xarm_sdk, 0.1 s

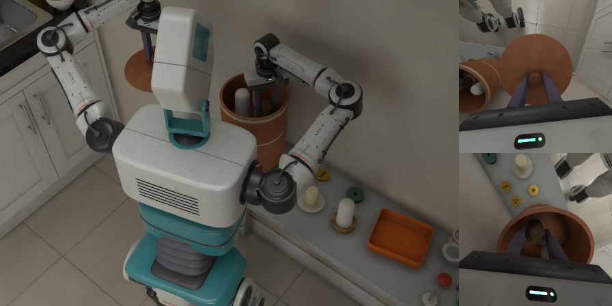R 477 -47 257, 0 0 -100, -63 78 0, 49. L 446 314 382, 0 0 -100, 0 100 0, 37. Base. Camera -755 -509 1596, 58 28 -76, 40 -92 -3
right.set_servo_cartesian([476.8, -46.8, 256.7, -180.0, -0.1, -141.2])
right.set_gripper_position(325)
left.set_servo_cartesian([445.7, 313.5, 382.2, 179.9, -0.2, -179.7])
left.set_gripper_position(248)
base.move(0.0, 0.0, 0.0)

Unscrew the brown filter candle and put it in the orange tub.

right.set_servo_cartesian([476.2, -45.6, 259.7, -179.7, -0.3, -141.2])
right.set_gripper_position(398)
left.set_servo_cartesian([445.0, 313.6, 384.9, 179.9, -0.3, -179.8])
left.set_gripper_position(3)
base.move(-0.1, 0.0, 0.0)
